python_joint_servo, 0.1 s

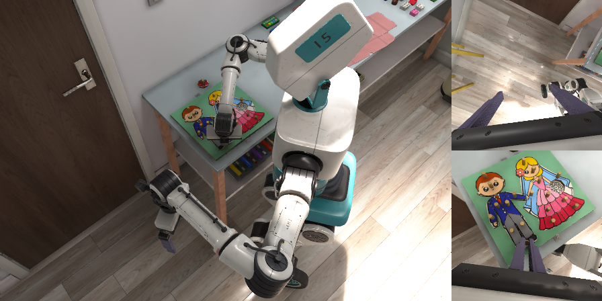R joints 85 10 -104 107 -102 97 -8, 356 -66 39, 10 -33 -94, -96 -30 0, 10. L joints -3 112 16 113 116 -92 27, 349 404 267, 0 0 -100, 0 -100 0, 128. Torso joints 307. Base. Camera 84 754 1304, 17 -52 -84, -96 -28 -2
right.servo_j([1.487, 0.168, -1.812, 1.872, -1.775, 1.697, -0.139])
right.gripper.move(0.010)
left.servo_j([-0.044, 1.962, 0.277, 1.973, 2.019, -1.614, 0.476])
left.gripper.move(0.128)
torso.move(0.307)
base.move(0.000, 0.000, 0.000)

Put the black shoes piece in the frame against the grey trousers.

right.servo_j([1.480, 0.167, -1.819, 1.868, -1.784, 1.691, -0.139])
right.gripper.move(0.000)
